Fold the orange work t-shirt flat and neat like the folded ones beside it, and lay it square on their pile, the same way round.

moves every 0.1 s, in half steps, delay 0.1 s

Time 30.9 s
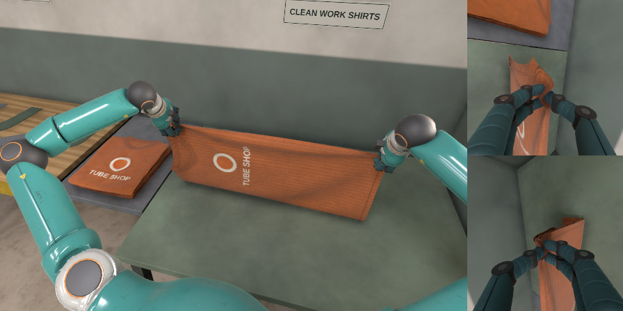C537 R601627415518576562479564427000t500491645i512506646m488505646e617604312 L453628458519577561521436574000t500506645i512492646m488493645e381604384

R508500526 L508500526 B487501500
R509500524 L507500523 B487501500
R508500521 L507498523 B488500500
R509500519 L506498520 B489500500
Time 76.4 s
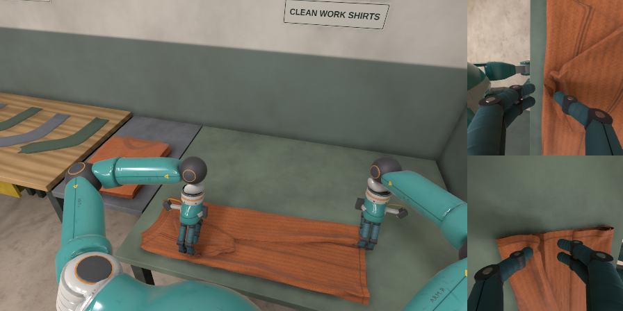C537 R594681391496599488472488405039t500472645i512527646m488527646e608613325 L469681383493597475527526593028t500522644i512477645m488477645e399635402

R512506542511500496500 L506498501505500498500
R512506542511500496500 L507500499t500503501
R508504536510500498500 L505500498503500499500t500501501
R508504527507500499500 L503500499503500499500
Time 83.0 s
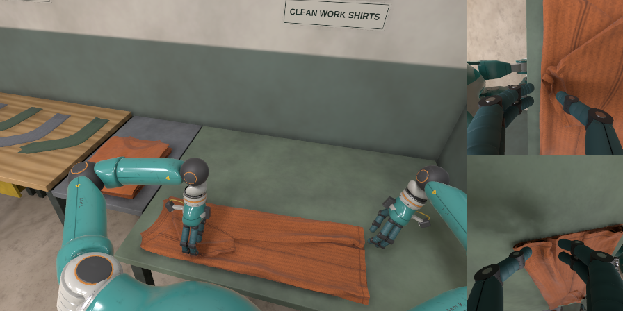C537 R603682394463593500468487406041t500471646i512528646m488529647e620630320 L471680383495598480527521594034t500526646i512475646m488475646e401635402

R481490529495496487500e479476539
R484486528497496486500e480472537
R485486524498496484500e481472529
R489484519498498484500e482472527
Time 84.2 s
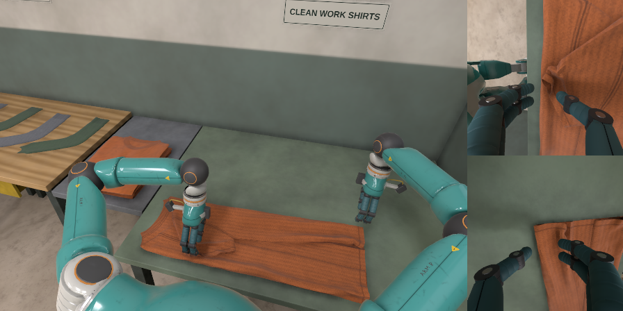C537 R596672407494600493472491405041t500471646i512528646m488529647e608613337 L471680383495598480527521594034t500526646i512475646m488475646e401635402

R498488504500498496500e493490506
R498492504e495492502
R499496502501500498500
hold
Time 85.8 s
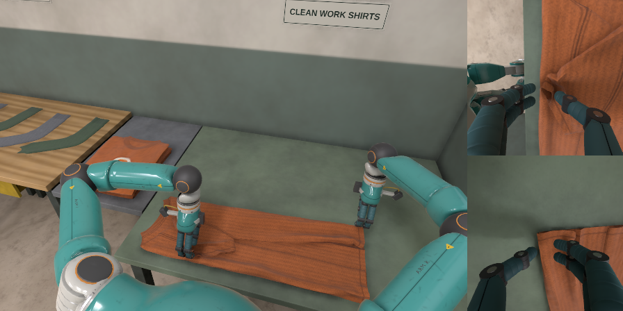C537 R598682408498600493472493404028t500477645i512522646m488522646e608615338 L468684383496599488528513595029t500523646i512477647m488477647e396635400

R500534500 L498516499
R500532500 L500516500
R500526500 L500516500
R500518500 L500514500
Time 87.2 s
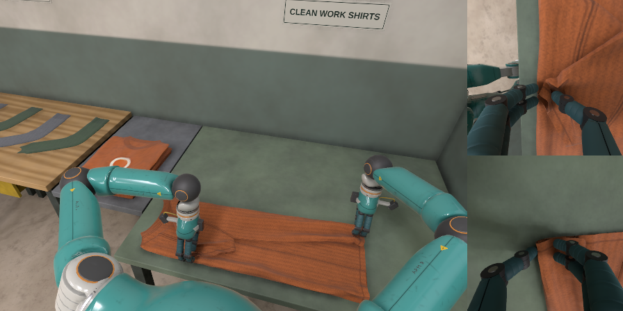C537 R599692409498600493472493404024t500479645i512520646m488520646e608620340 L467689383497599490528511596019t500518646i512482647m488483647e396638400

R502500505t500504500i500496500m500496500 Lt500494500i500505500m500506500
R502502505t500504500i500496500m500495500 Lt500494500i500505500m500506500
R502502505t500504500i500496500 Lt500494500i500505500m500506500
R500500504t500504500i500496500m500495500 Lt500494500i500506500m500506500
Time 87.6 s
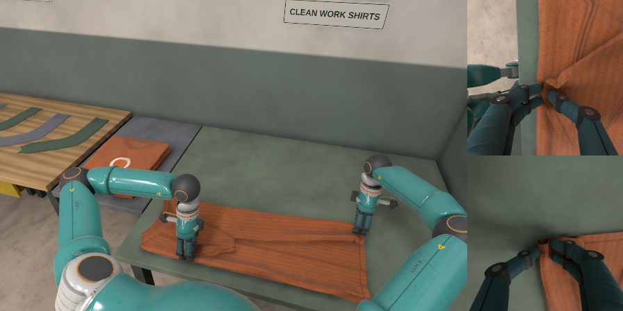C537 R599692410498600493472493404015t500484645i512516646m488515647e608620341 L467689383497599490528511596006t500511646i512488647m488490647e395638400

R500500504t500504500i500496500m500495500 Lt500494500i500506500m500506500
R501502507t500504500i500496500m500495500 Lt500494500i500506500m500507500
R501502507t500504500i500495500m500495500 Lt500494499i500506499m500507499
Rt500505500i500495500m500494500 Lt500495499i500506499
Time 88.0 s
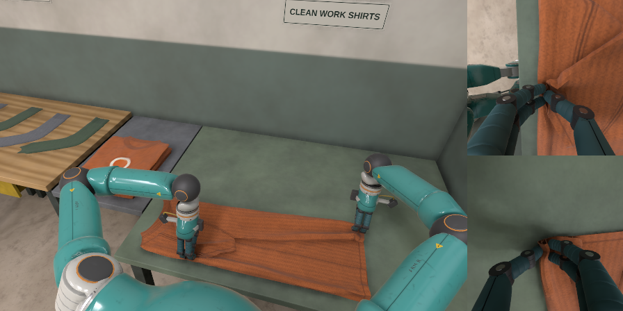C537 R599692411498600493472493404008t500488645i512513646m488511647e607620342 L467689383497599490528511596000t500506646i512493647m488494648e395638400

Rt500505500i500495500m500494500 Lt500492496i500506497m500508496
Rt500505500i500495500m500494500 Lt500479488i500515492m500518490
Rt500506499i500494499m500493499 Lt500469479i500524486m500526484
Rt500503499i500493499m500492499 Lt500468477i500525485m500526484
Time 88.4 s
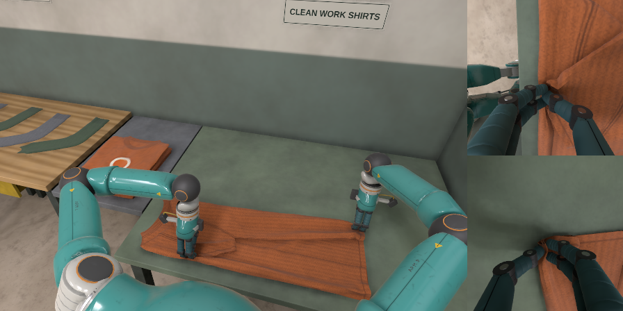C537 R599692412498600493472493404002t500490646i512509647m488508648e607620342 L467689383497599490528511596000t500504646i512496646m488498647e395638400

Ri500493499m500496498
Ri500493499m500497498 Lt500479484i500515491m500518489
Rt500505498i500497499m500495498 Lt500482486m500515491
Rt500517492i500489494m500486494 Lt500482486
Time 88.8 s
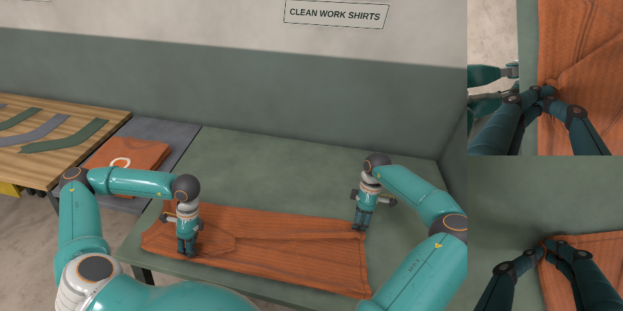C537 R599691412498600493472493404000t500489647i512507648m488506648e607620342 L467689383497599490528511596000t500491640i512505642m488508642e395638400

Rt500528484i500480489m500477489 Lt500483487i500516491m500516490
Rt500535476i500473484m500472483
Ri500475485
Rt500533478
Rt500532478
Lt500483487i500515490
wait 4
Lt500483486
hold
hold
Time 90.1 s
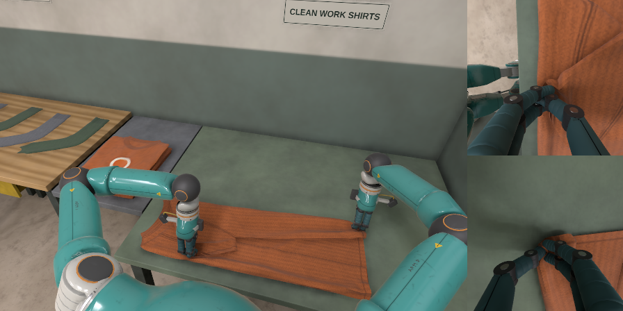C537 R599692412498600494472493404000t500492646i512504646m488504647e607620342 L467689383497599490528511596000t500489640i512506642m488508642e395638400

Lt500484488
hold
hold
Lt500483487
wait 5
Lt500484486
hold
Lt500484487
Lt500484488
hold
hold
Lt500484487
hold
hold
L502492501501502498500t500485488m500515490
L502486501501506498500t500493493i500506495m500506495
L501480503501512498500t500514502i500483503m500482503
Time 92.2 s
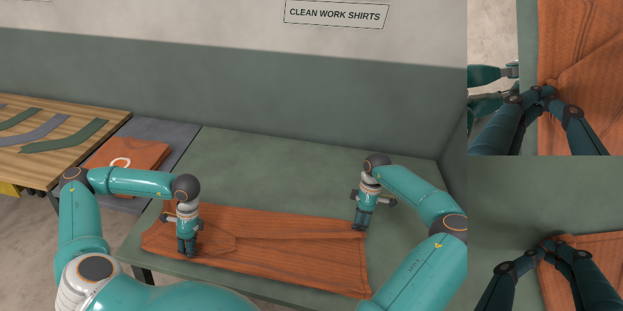C537 R599692412498600494472493404000t500492646i512504646m488504647e607620342 L467689383497599490528511595000t500489639i512506642m488508642e395638400

L503476503501514498500t500537507i500470505m500468505
L504482502501520498500t500541508i500464505m500463505
L504490502501526498500t500537508
L503494503499530497500t500528504i500475503m500473503e502494501
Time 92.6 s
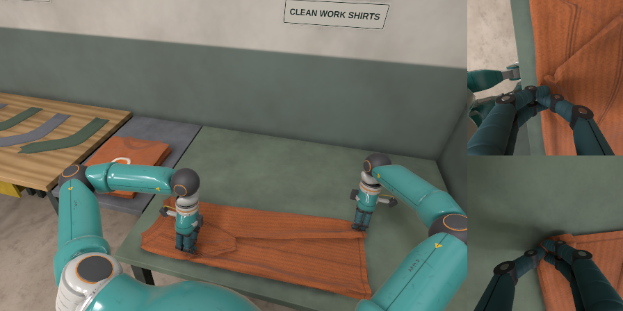C537 R599692412498600494472493404000t500492646i512504646m488504647e607620342 L468684383497600491539509592000t500507642i512491644m488493643e396636400

L503494503499532497500
L503496503501534498500
L504496502501534498500t500502499
L503496503502532496500
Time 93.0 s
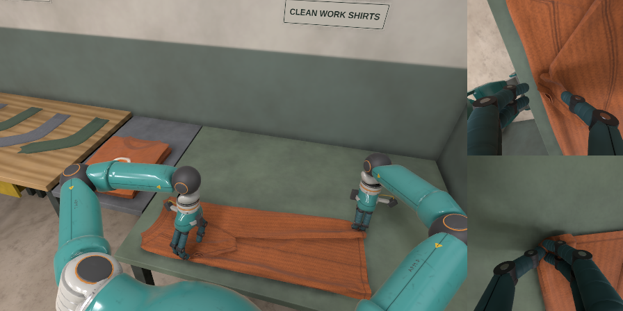C537 R599692412498600494472493404000t500492646i512504646m488504647e607620342 L468683384497600491560509579051t500534646i512467647m488467647e397635401

L505496504502534496500t500501500
L505496504501534498500
L503498503499534497500
L503498503499534497500
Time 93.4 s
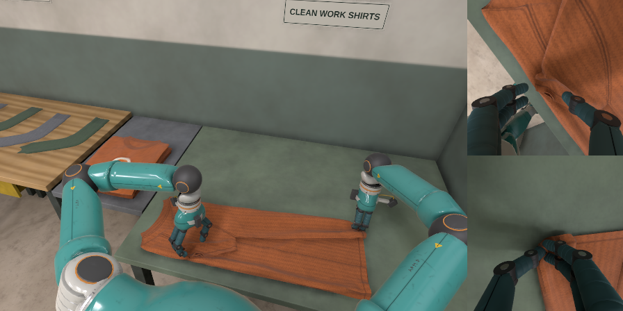C537 R599692412498600493472493404000t500492646i512504646m488504647e607620342 L469682385497600493579507561053t500536646i512466647m488466647e398636401

L503498503501532498500
L505498502502532496500
L505498502502534496500
L505498504501534498500
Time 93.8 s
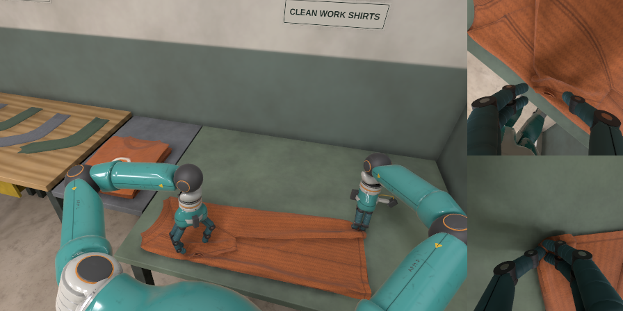C537 R599692412498600493472493404000t500492646i512504646m488504647e607620342 L470682385497600493591505542053t500536646i512466647m488466647e398637401

L505498504501532498500
L503500503499532497500
L503500503499534497500
L505500502501534498500
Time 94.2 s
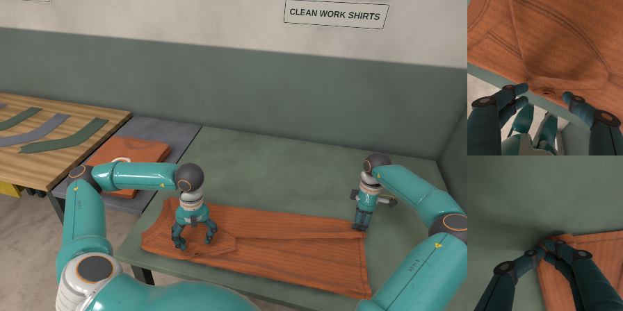C537 R599692412498600493472493404000t500492646i512504646m488504647e607620342 L471681386498600494598503517053t500536646i512466647m488466647e399638402

L505500502502532496500e500494500
L503500503501526498500
L501498503501518498500
L502500501500510500500
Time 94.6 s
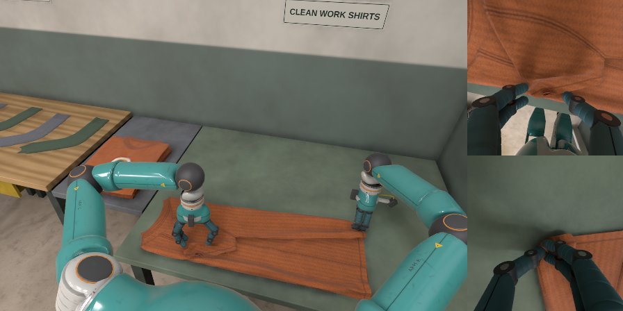C537 R599692412498600494472493404000t500492646i512504646m488504647e607620342 L471681387499600495600501490053t500536646i512466647m488466647e400637402

hold
L502500501500500500500
hold
hold
hold
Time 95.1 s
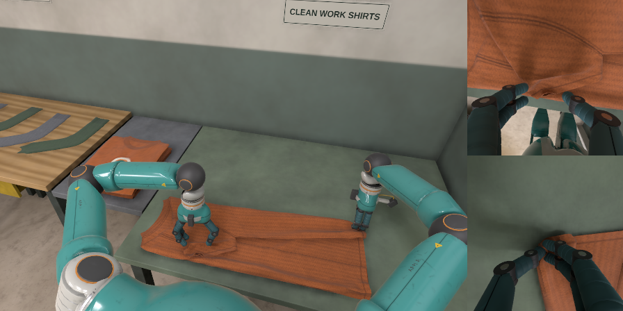C537 R599692412498600493472493404000t500492646i512504646m488504647e607620342 L472681387499600495599500486053t500536646i512466647m488466647e400637402

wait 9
L498508504503496499500
L499516506503492499500
L499520506505490498500
L500522504507488499500
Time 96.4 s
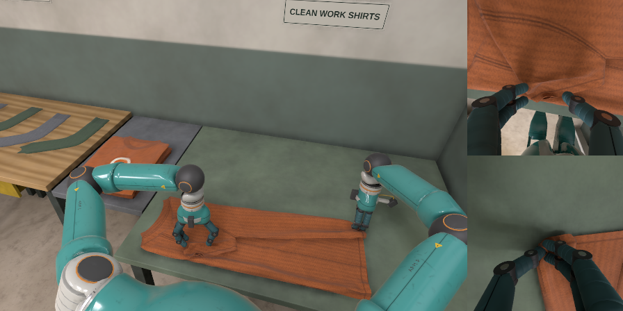C537 R599692412498600493472493404000t500492646i512504646m488504647e607620342 L472683388499600496599500489053t500536646i512466647m488466647e399638402

L498526504504490500500
L501526503503494499500
L502522501
L500518500
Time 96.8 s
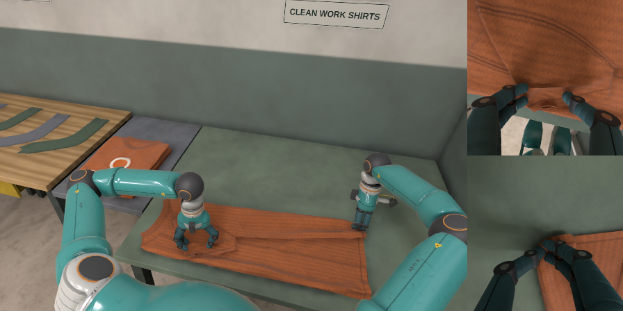C537 R599692412498600493472493404000t500492646i512504646m488504647e607620342 L472689389500600500600499496053t500536646i512466647m488466647e398641401

L500510500
hold
L500500500
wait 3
L500502500
hold
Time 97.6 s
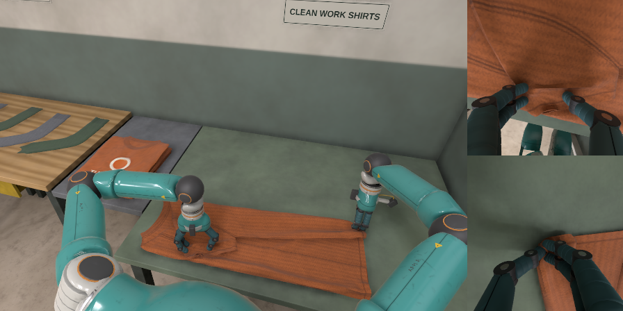C537 R599692412498600493472493404000t500492646i512504646m488504647e607620342 L472691389501600500600499496053t500536646i512466647m488466646e398642401

hold
L500502500
hold
L500502500
hold
L500502500
Li500499500
L500502500
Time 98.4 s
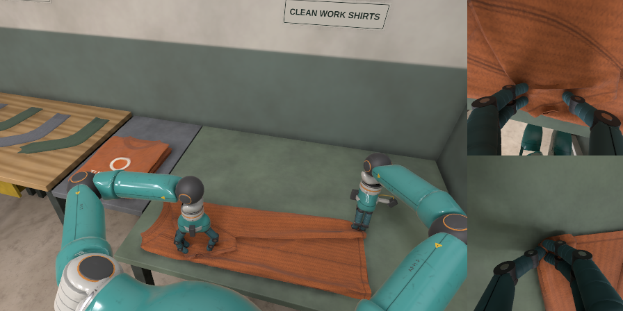C537 R599692412498600493472493404000t500492646i512504646m488504647e607620342 L472691389501600500600499496053t500536646i512466647m488466646e398643401

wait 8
Li500498500
hold
hold
hold
hold
hold
Lm500499501
hold
Li500500501
hold
hold
Lt500498500i500502500m500502500
Lt500495500i500506500m500506500
Lt500495500
Lt500495500i500506500m500506500
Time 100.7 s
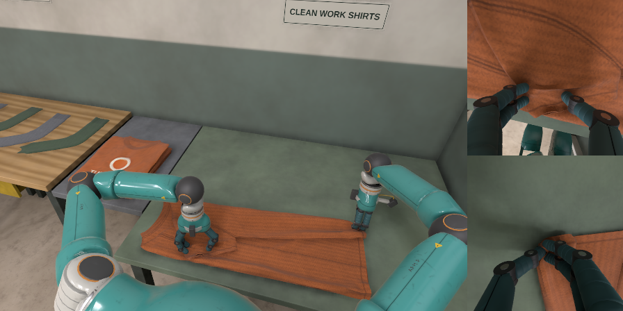C537 R599692412498600493472493404000t500492646i512504646m488504647e607620342 L471691388500600500600500496048t500533646i512468647m488468647e398643401

Lt500494499i500506499m500507499
Lt500494499i500506499m500506499
Lt500495500i500506500m500506500
Lt500496500i500505500m500505500
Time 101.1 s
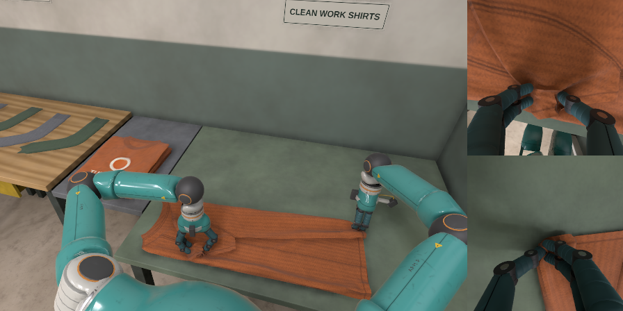C537 R599692412498600493472493404000t500492646i512504646m488504647e607620342 L471691388501600500600499496036t500527645i512475646m488474647e398643401

Lt500496500i500505500m500505500
Lt500495500i500505500m500506500
Lt500495500i500505500m500506500
Lt500495500i500505500m500506500
